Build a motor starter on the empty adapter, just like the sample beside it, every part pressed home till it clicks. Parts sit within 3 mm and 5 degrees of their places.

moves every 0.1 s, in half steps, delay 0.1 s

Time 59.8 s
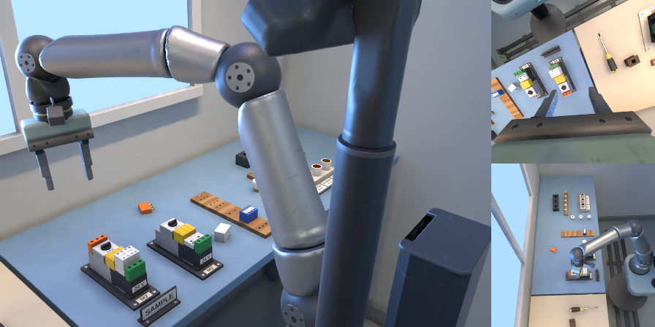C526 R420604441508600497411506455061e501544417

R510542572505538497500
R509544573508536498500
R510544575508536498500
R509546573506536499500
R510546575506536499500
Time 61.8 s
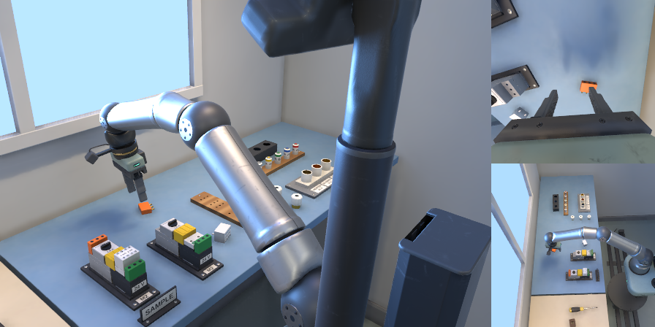C526 R430658522515599506444503583061e481583455

R506538544505522502500
R506528531504514500500
R503520517503508501500
hold
R501502502
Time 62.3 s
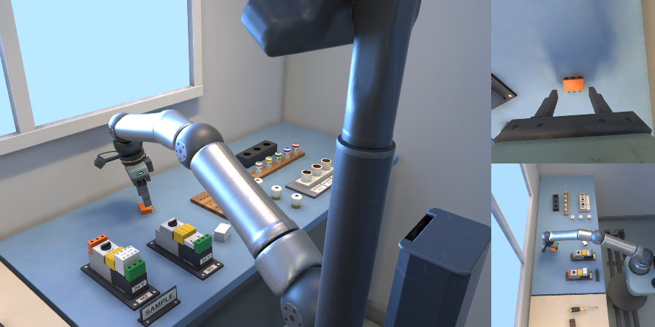C526 R432666531515599507458500591061e479592459

hold
hold
hold
R500508500
R501516502501500497500
R504524503
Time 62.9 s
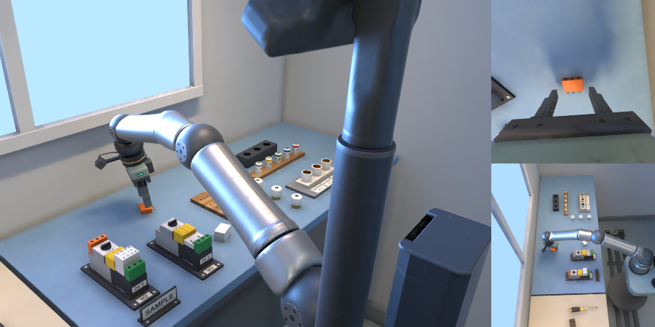C526 R432668532515599507458500591061e479593459

R501528502
R503526501
R500518500
R500508500
hold
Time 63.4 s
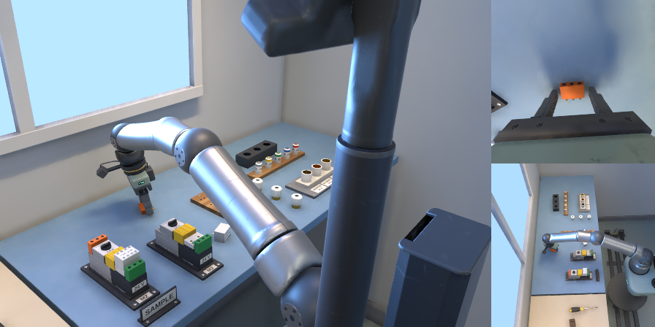C526 R432673532516598508458500591061e478595460

hold
R500498500500500500473
hold
R500500500
hold
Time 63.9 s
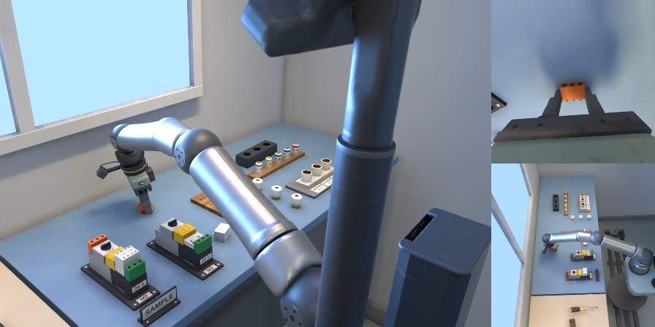C526 R432674532516598508458500591043e478595460

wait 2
R503490494
R508480486500498500500
R517474470500494500500e525440484
R526476456500492500500
R529486454500492500500
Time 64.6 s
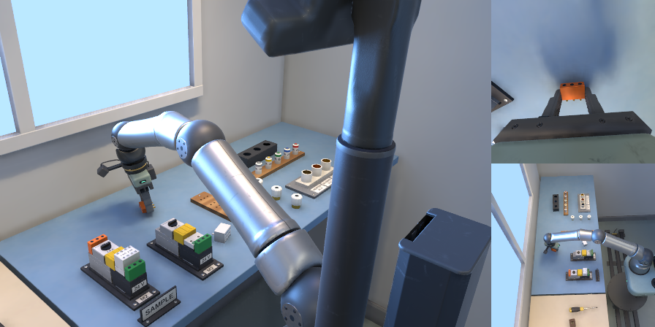C526 R435670527516598508455500589043e483583456

R524500461500492500500
R515508478
R508510489
hold
hold
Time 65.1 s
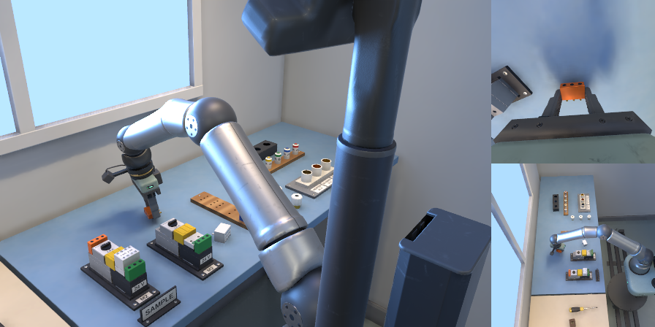C526 R440670520516598509451500587043e485576453

hold
hold
R500500500500498500500
hold
hold
R500508500
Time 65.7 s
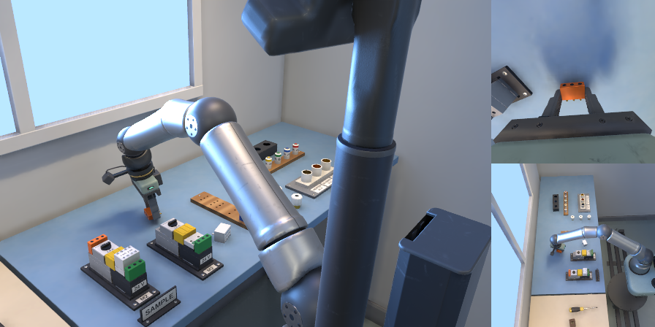C526 R440670520516598509450500587043e485576453

R501516502498502501509
R501518502
R500514500500500500500
R499508498
hold
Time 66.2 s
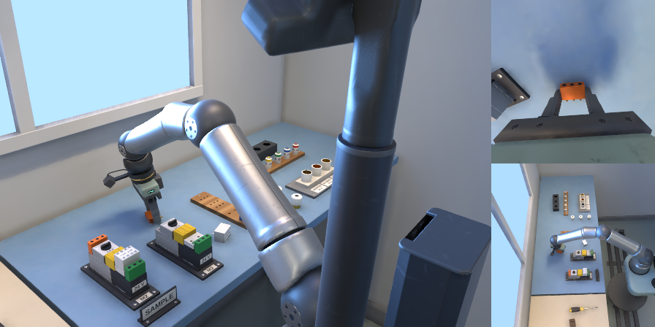C526 R440674520515598509451500587044e485577454

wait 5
R501502502
hold
hold
hold
R500502500500500500517
hold
hold
hold
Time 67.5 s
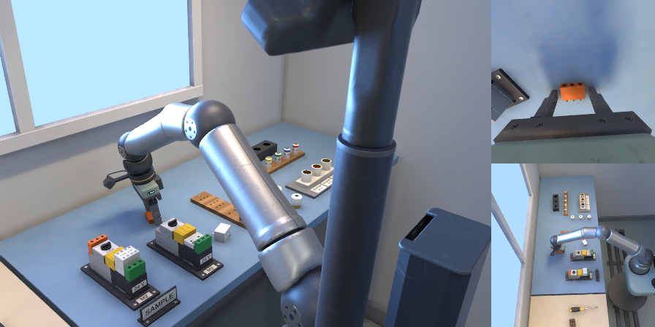C526 R440674520515598509451500587061e485578454

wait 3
R500496500503500496500
R500492500505500493500
R497492499509500483500
R497492499512500477500
R496494497517500472500
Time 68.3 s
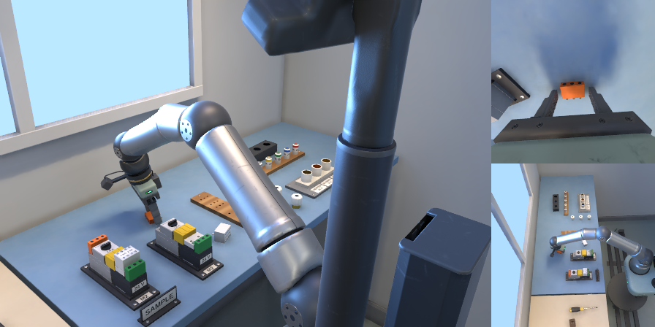C526 R440672520524596514451500587061e479579450

R500494500517500470500
R500496500517500468500
R500496500517500468500
R499496498517500470500
R500496500517500470500
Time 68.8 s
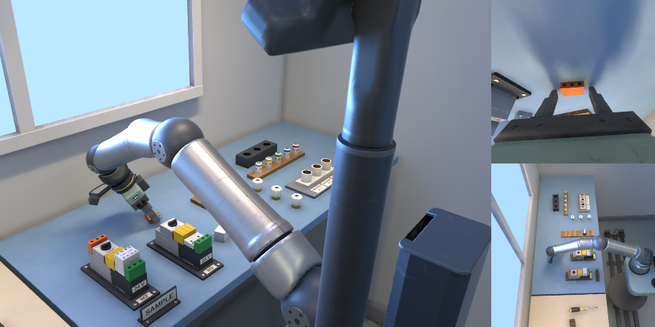C526 R439671520550582528451500587061e467587444

R500496500517500470500
R500498500517500472500
R500500500514500476500
R500502500511500483500
R501504502507500487500
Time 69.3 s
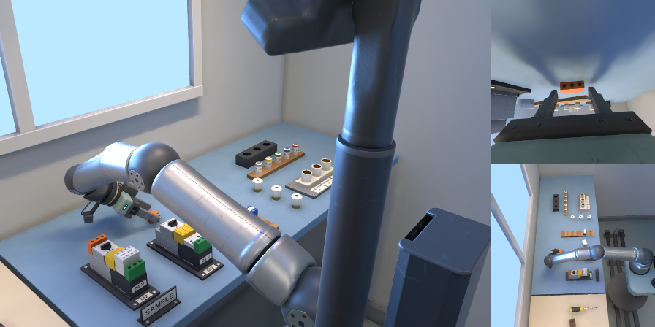C526 R439670520568562539451500587061e458597440

R501502502504500491500
hold
hold
hold
hold
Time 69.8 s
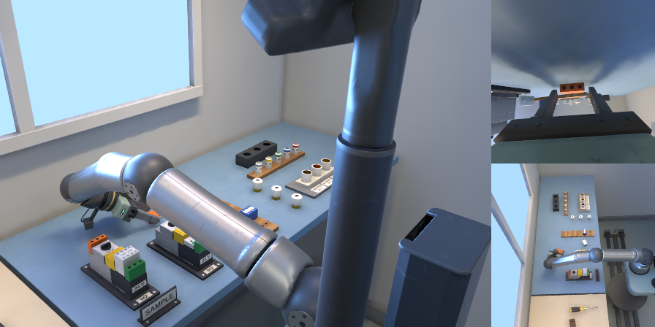C526 R439671520572557540451500587061e457600439

hold
R504504500
R505508502498500501473
hold
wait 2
R502502499
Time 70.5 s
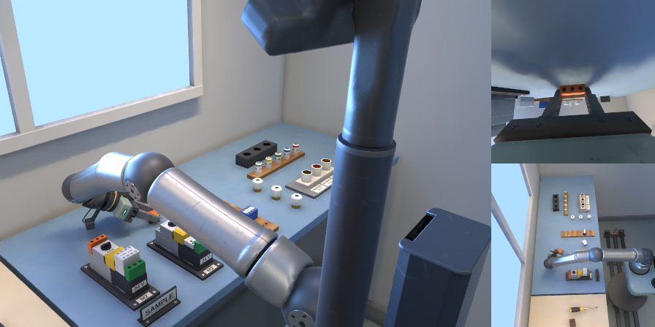C526 R440672520571558540451500587043e457600440

hold
R500502500
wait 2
R501494497497498499500
R502488495490496499500
R502482492483492498500
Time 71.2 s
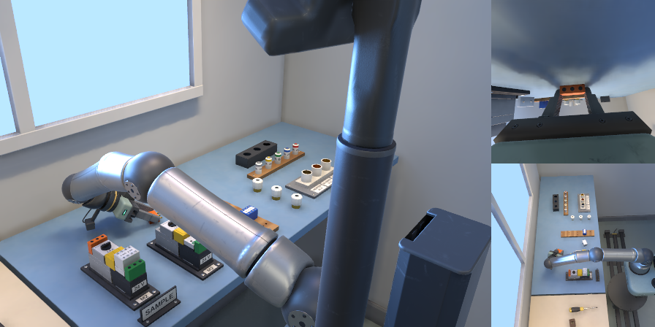C526 R440671520571558540450502587043e458598440

R506480490475490496500
R506480485469488497500e523472512
R506484483466486496500e524474514
R507484484466484496500
R506484483469484497500
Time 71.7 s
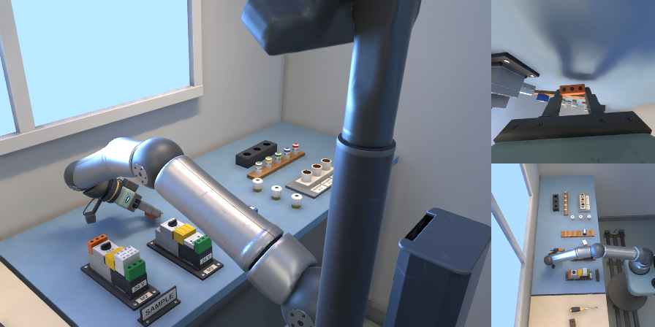C526 R442666516569565531441526576043e463591442

R506484483467486498500
R506486483467484498500
R507486484468484500500
R506486483468484500500
R507488484469482501500
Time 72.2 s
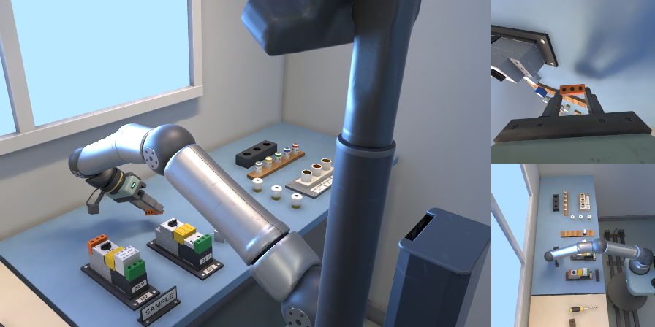C526 R444662511566572520431548554043e468585444

R506490483469482501500
R506488483469482501500
R506488485469482501500
R507488484468482504500
R506488483468482504500
